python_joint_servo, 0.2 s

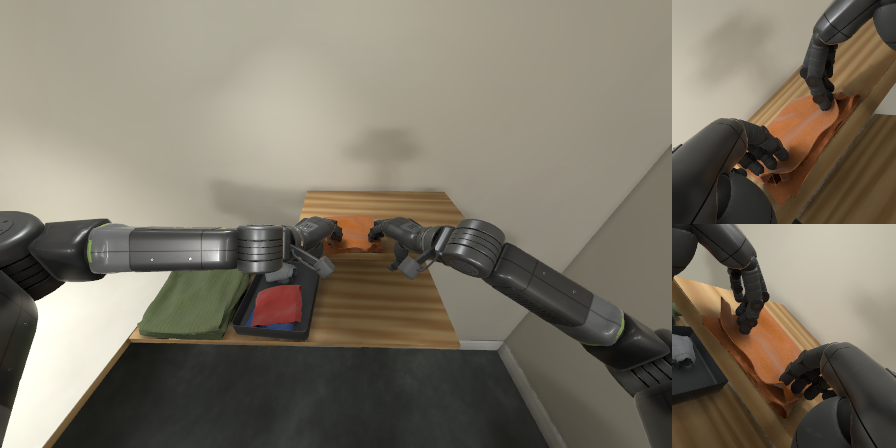R joints 56 48 -49 124 44 -63 37, 484 -113 337, 34 19 -92, 80 46 39, 68, tips 15 5 124, 21 88 125, 4 88 125, -13 88 122, -27 90 108. L joints 98 39 -99 120 35 -53 75, 486 18 337, 34 -20 -92, -79 46 -40, 69, tips 15 -5 124, 21 -89 125, 4 -89 125, -12 -89 122, -27 -88 110. Torso joints 399. Base. Head 0 35. Camera 80 0 707, 81 0 -58, 0 -100 0
right.servo_j([0.971, 0.845, -0.861, 2.170, 0.761, -1.099, 0.643])
right.gripper.move(0.068)
right.move_thumb(0.015, 0.005, 0.124)
right.move_index(0.021, 0.088, 0.125)
right.move_middle(0.004, 0.088, 0.125)
right.move_ring(-0.013, 0.088, 0.122)
right.move_little(-0.027, 0.090, 0.108)
left.servo_j([1.702, 0.673, -1.737, 2.102, 0.604, -0.923, 1.314])
left.gripper.move(0.069)
left.move_thumb(0.015, -0.005, 0.124)
left.move_index(0.021, -0.089, 0.125)
left.move_middle(0.004, -0.089, 0.125)
left.move_ring(-0.012, -0.089, 0.122)
left.move_little(-0.027, -0.088, 0.110)
torso.move(0.399)
base.move(0.000, 0.000, 0.000)
head.move(0.001, 0.618)

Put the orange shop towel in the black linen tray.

right.servo_j([0.946, 0.849, -0.863, 2.174, 0.732, -1.073, 0.648])
right.gripper.move(0.067)
right.move_ring(-0.013, 0.089, 0.122)
left.servo_j([1.680, 0.674, -1.737, 2.105, 0.572, -0.923, 1.328])
left.gripper.move(0.068)
left.move_index(0.021, -0.088, 0.125)
left.move_middle(0.004, -0.088, 0.126)
left.move_ring(-0.012, -0.088, 0.122)
left.move_little(-0.028, -0.090, 0.108)
